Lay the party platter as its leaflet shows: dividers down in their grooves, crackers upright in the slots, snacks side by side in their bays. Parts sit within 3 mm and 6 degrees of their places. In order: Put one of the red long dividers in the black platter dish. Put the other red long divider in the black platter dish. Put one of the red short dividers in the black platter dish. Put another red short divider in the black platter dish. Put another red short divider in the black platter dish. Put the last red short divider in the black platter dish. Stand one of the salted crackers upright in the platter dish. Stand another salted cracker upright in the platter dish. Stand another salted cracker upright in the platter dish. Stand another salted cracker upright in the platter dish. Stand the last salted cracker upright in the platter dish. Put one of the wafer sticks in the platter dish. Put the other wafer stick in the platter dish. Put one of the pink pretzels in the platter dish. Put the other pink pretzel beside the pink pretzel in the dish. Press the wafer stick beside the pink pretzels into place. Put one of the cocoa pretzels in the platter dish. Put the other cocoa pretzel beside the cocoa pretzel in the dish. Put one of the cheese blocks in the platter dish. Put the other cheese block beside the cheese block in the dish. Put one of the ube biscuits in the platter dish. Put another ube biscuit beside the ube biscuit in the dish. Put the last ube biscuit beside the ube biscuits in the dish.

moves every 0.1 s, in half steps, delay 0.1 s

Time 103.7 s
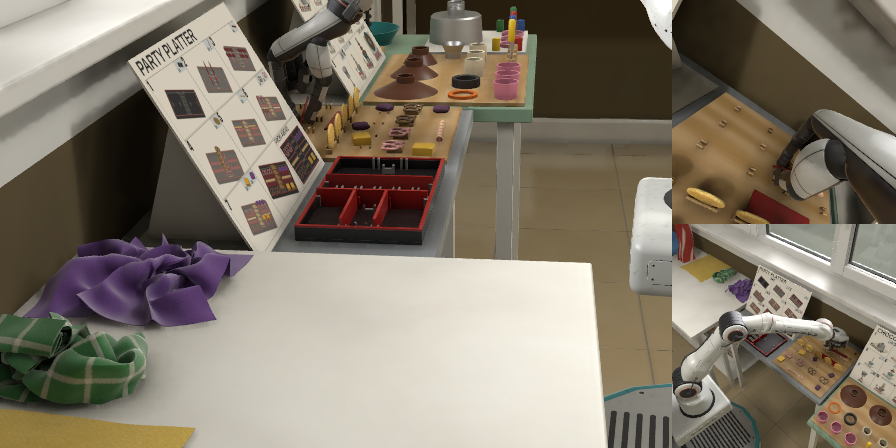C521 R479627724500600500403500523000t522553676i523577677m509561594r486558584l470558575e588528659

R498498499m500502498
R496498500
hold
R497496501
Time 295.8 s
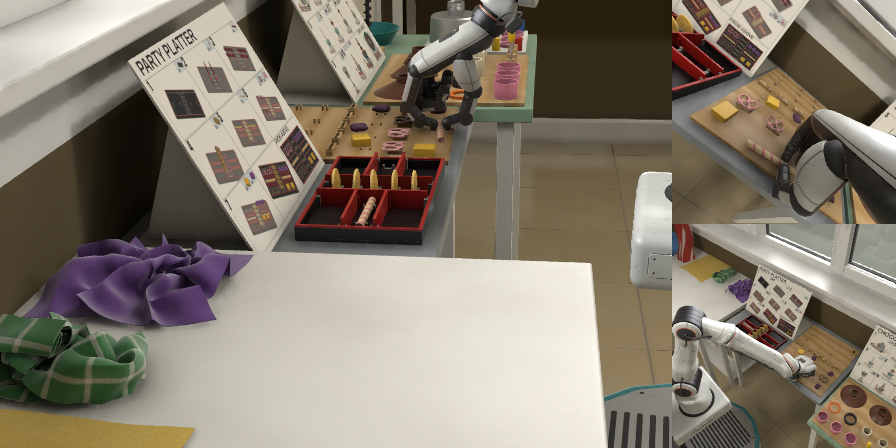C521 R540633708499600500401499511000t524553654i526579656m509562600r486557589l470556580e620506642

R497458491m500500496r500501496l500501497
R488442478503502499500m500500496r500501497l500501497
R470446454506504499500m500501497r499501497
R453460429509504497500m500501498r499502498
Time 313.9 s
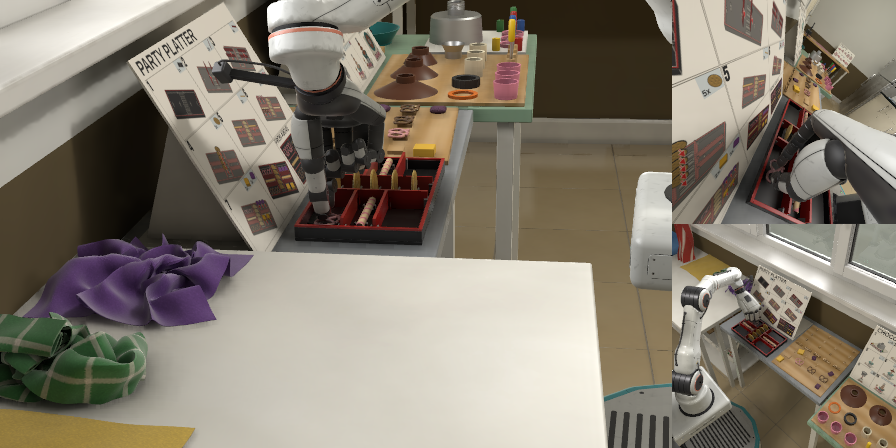C521 R491624601500600501526499596001t522548677i523580678m509562605r486557594l470555585e579525600

Rt500503499i500496499
R502502501t500508497i501491497m500500496r500500497l500501497
R502512501500498500500t500501500i500501500m499500500r500500501l500501500
R503516507501496498500m500500501r500500501l500500501
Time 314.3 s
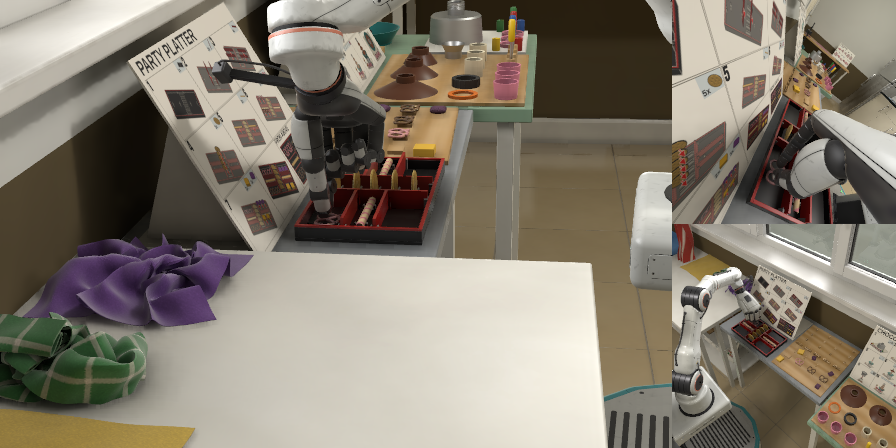C521 R491625601500600501526499596000t522554676i523575677m509562605r486557593l470555584e579525600

R505508515503496499500
R504498519504496500500
R506496520506498499500
R507498519504498498500
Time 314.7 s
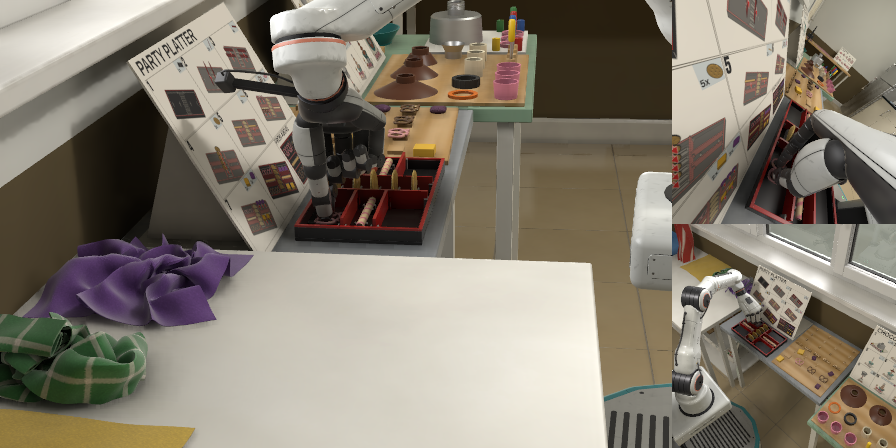C521 R492627604501600503523497597000t522554677i523579678m509562606r486557594l470555585e579525601

R505498518503498499500
R503494514504498500500
R503490507
R503484502
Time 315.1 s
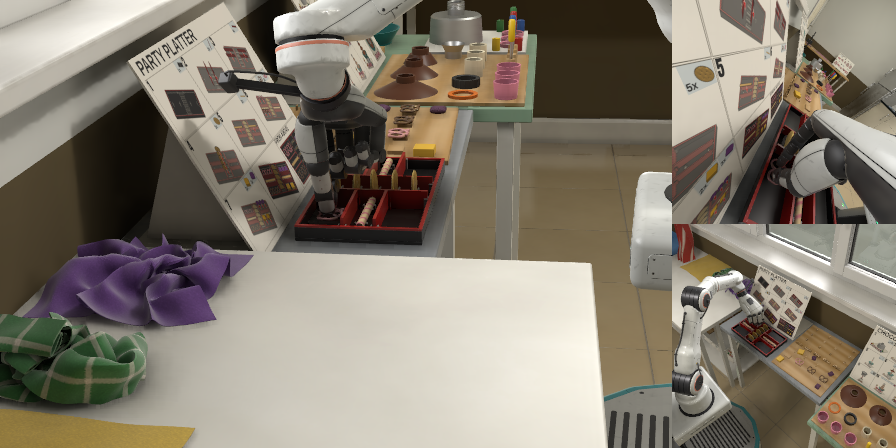C521 R492627608502600506522494597000t522554677i523579678m509562606r486557594l470555585e580524601

R502482501
R502484501
hold
hold
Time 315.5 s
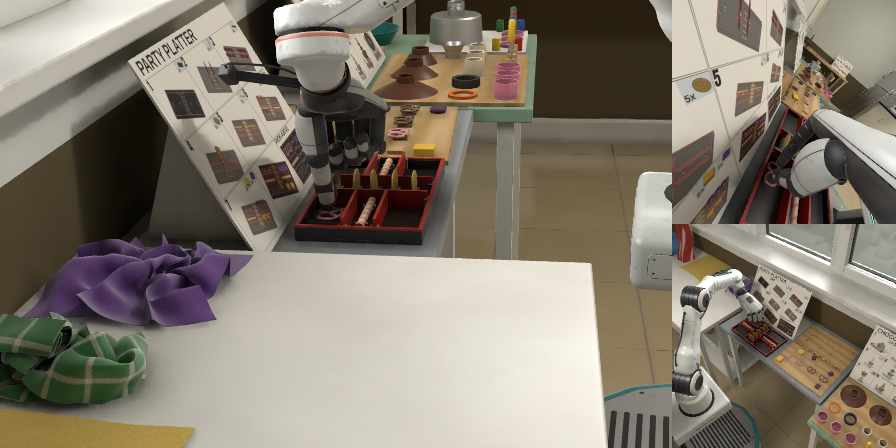C521 R493624608502600506522493597000t522554677i523579678m509562606r486557594l470555585e581524602

hold
hold
hold
R500508500494500501500
R498516499489500502500
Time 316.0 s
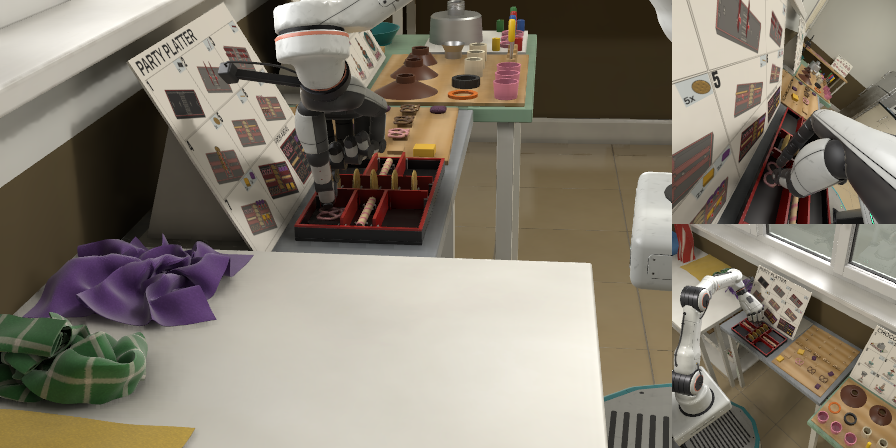C521 R492624608502600506522494597000t522554677i523579678m509562606r486557594l470555585e581524602

R500516500493504503500
R503510502500506500500
R504504500503508499500
R504500500506510499500
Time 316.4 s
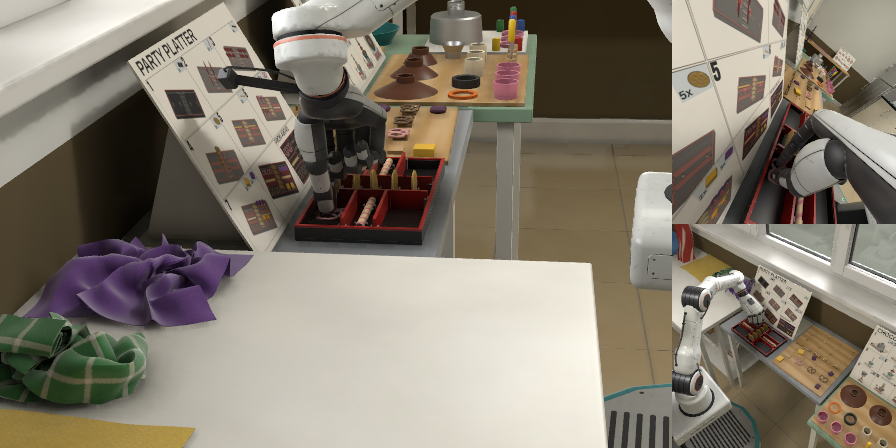C521 R492627607501600503525497597000t522554677i523579678m509562606r486557594l470555585e580524602

R504498500506508499500
R503498502503506499500
R502492504
R502486501
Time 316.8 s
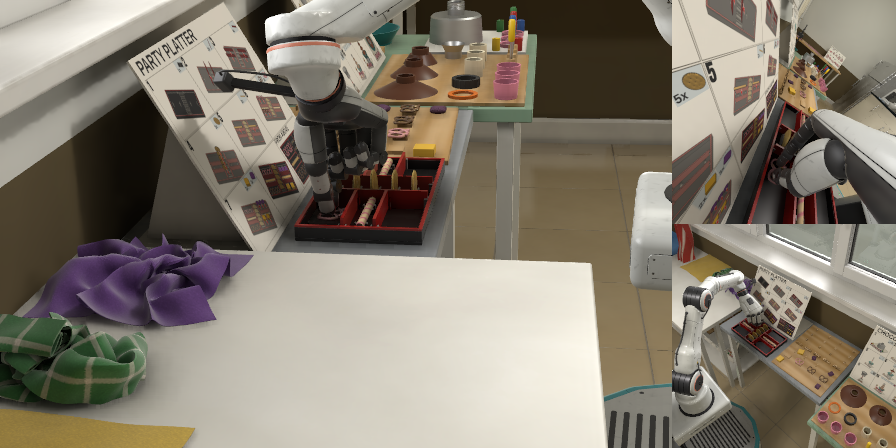C521 R493627607502600506530494595000t522554677i523579678m509562606r486557594l470555585e578526601

R500482500
R500482500
R502488501
hold
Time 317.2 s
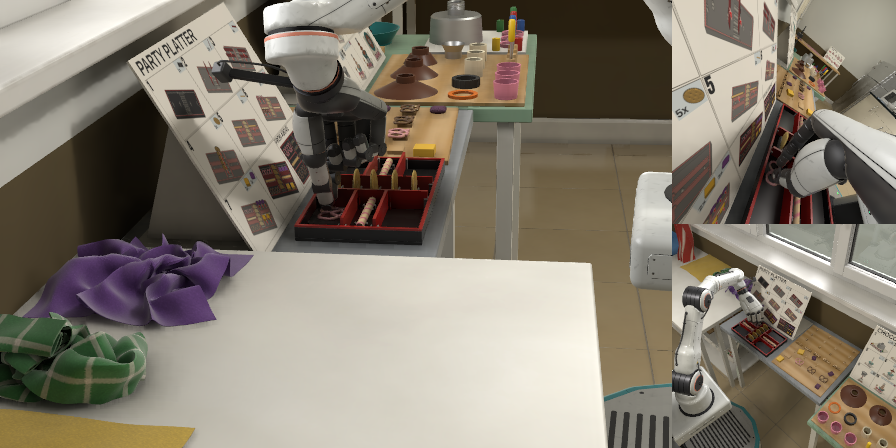C521 R492624607502600506530494595000t522554677i523579678m509562606r486557594l470555585e578526601

hold
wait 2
R505474508t500494500i499506500
R504454519500498500500t499489500i498511500
R501452553500494500500t499484500i498516500
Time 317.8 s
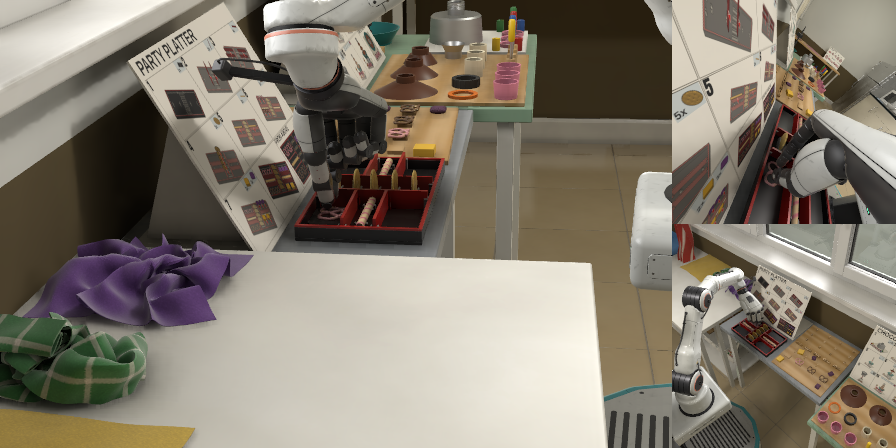C521 R493622608502600506530494595000t522553677i523580678m509562606r486557594l470555585e579525602

R501468587498490499500t500482500i499518500
R502482604498490499500t501486500i500515500
R500492607497490501500i500509500
R503498606499488502500t500496500
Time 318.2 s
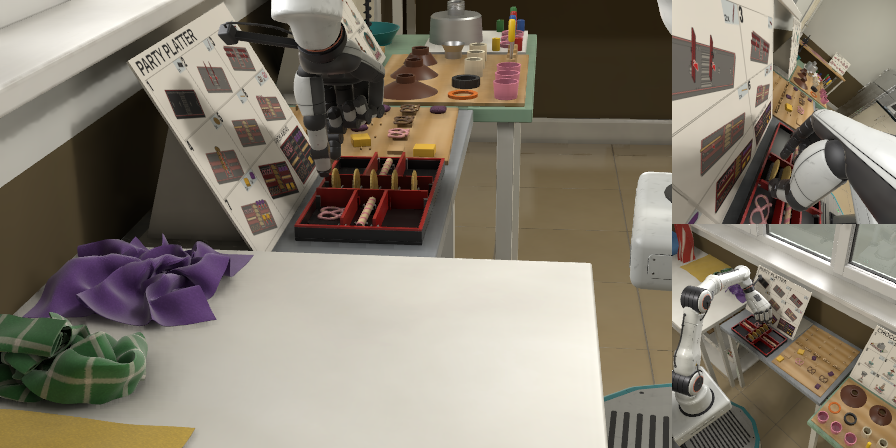C521 R493614624502600505524495597027t521533677i522600678m509562606r486557594l470555585e584519609

R511498609500488500500
R519498607500488500500
R524498606499488502500
R534498603501488503500
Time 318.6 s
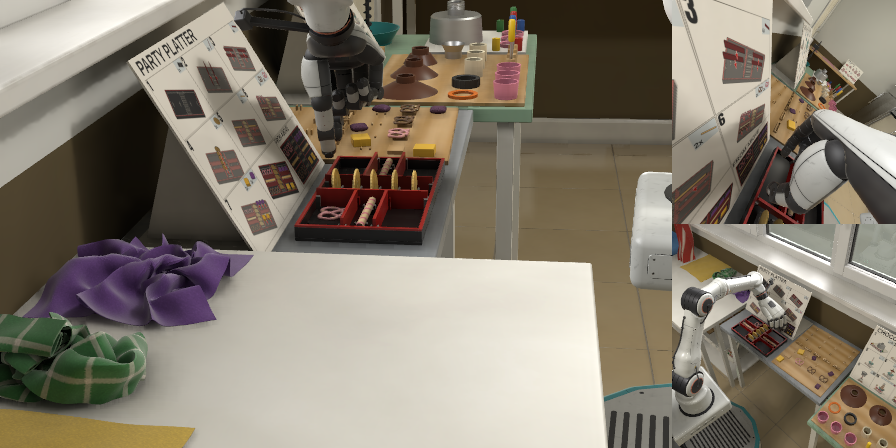C521 R494615647502600503515497599032t521530677i522603678m509562606r486557594l470555585e590515618

R540498600502488501500
R549498598502490501500
R555498595501490503500
R560498591501490503500
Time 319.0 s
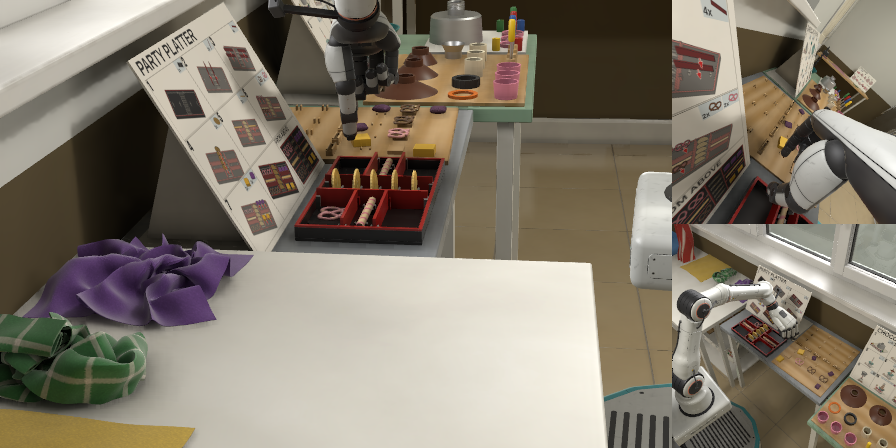C521 R503615669502600501506499600032t521529677i522603678m509562606r486557594l470555585e599510624

R561500587500490500500
R557508585500490500500
R552516579502490501500
R538524563502494501500
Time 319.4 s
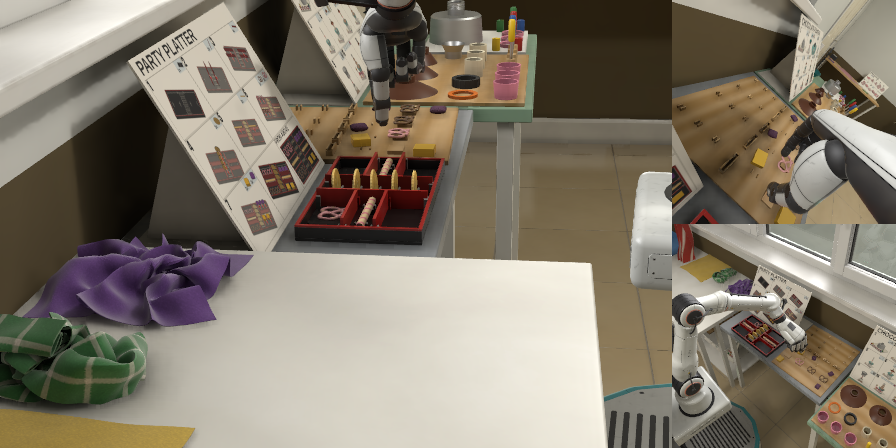C521 R515616688501600500497500600032t521529677i522603678m509562606r486557594l470555585e610506628

R522528543
R512520522503498499500
R504506505
hold
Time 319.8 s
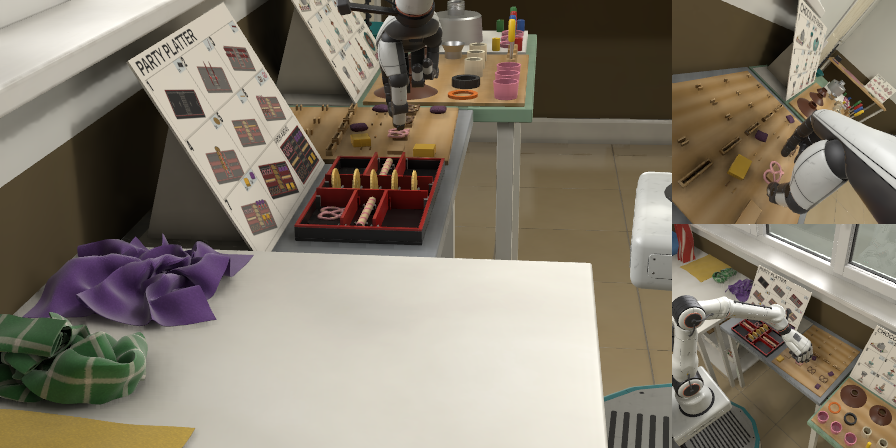C521 R521621698501600499494501600032t521529677i522603678m509562606r486557594l470555585e611506631

hold
hold
R500514500500502500500
R500530500503502499500
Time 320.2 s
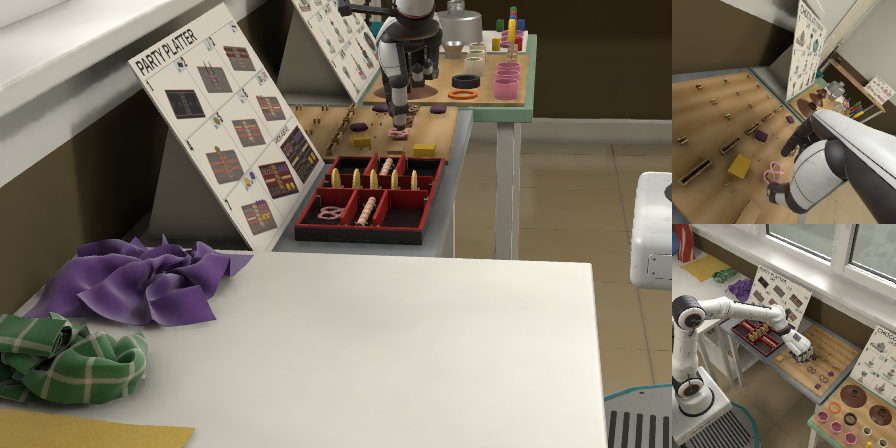C521 R521621698501600500494500600032t521529677i522603678m509562606r486557594l470555585e611506631

R500530500
R501520498500500500500
R501508498
hold
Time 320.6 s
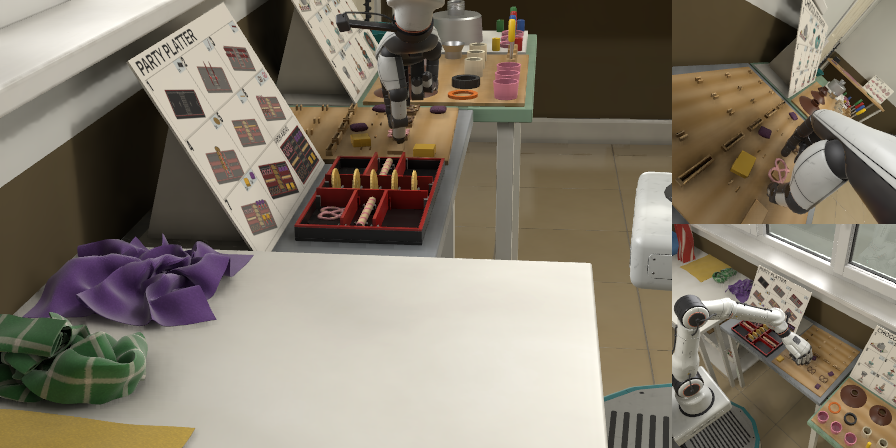C521 R521627698501600501494499600032t521529677i522603678m509562606r486557594l470555585e608507632

hold
Rt500504500i500497500
Rt500506500i500495500
hold
R502502501t500505500i500495500
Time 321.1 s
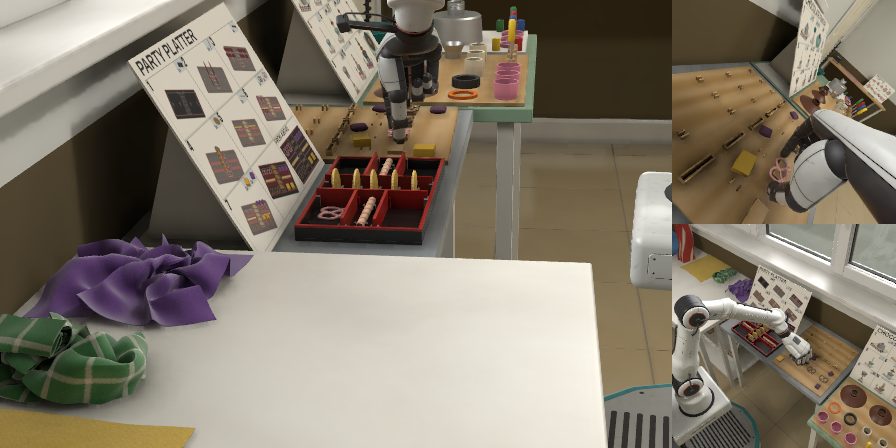C521 R521627698501600501494499600027t521532677i522600678m509562606r486557594l470555585e608507632

Rt500505500i499495500
Ri499495500
Rt500503499i500498499m500500499r500500499l501500499
Rt501505499i501496499m500500496r500500496l501501497
Rm500499495l501501496
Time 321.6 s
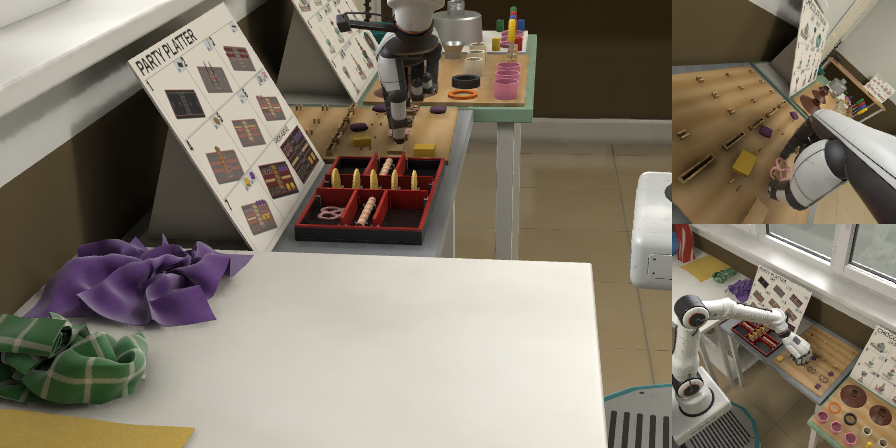C521 R521627698501600501494499600025t521534677i521597678m509562605r486557594l470555585e608507632

Rt500507499i500494499m500500495r500500496l501500496
Ri500495499m500500495r500500496l500500496
Rm500500496r500500496
Rm500500496r500501496l500501497
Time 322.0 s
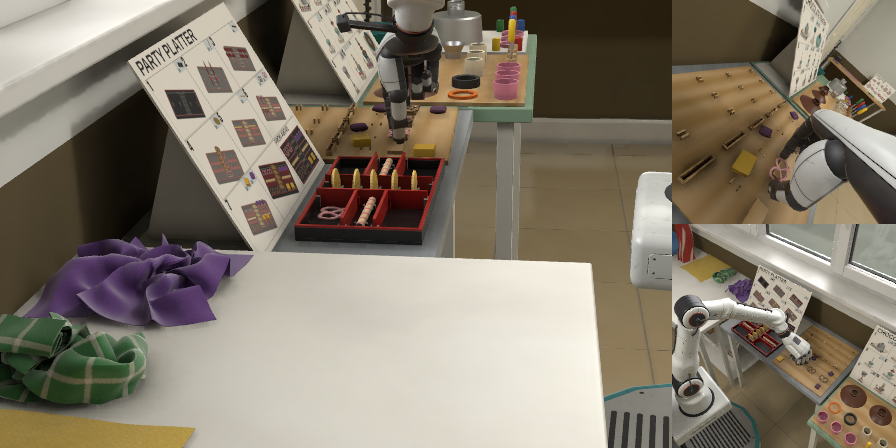C521 R521627698501600501494499600024t521534677i521597678m509562599r486557589l470556580e608507632

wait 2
R502500501m500501498r499502498l500501499
hold
R502498501
R502494501
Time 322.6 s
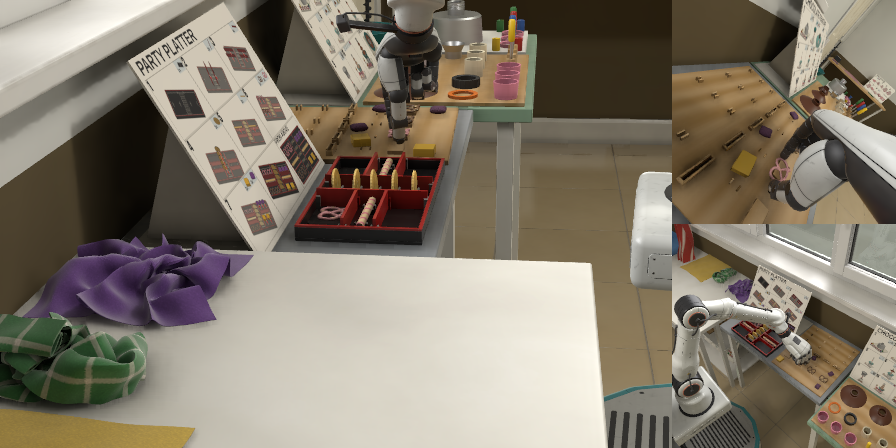C521 R521627698501600501494499600024t521534677i521597678m509563594r486559584l469558576e608507632

R500488500
R499478497
R499456487
R497440472
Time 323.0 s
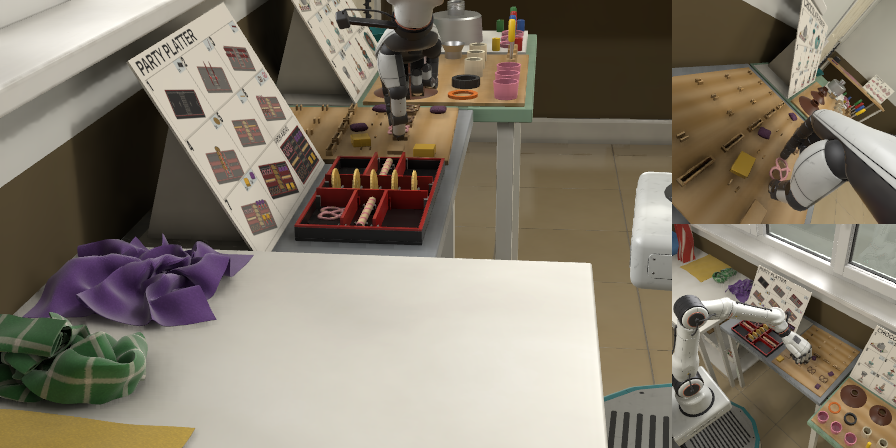C521 R521625698501600501494499600024t521534677i521597678m509563594r486559584l469558576e609507631

R492446442502500501500
R488462419503500499500
R487480401
R488494397501502498500
